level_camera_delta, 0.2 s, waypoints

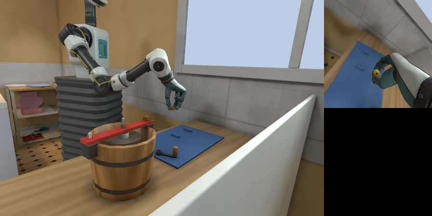R 60 184 813, 0 100 0, 79 0 62, 20, tips 16 28 124, 23 64 125, 6 62 126, -10 42 57, -22 42 51. Base. Camera 366, 1 23 97, 100 -4 0

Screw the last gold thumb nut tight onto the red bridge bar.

R488465447500512501485t500514496i499494498m500492497r500501499l500500500 B500500500
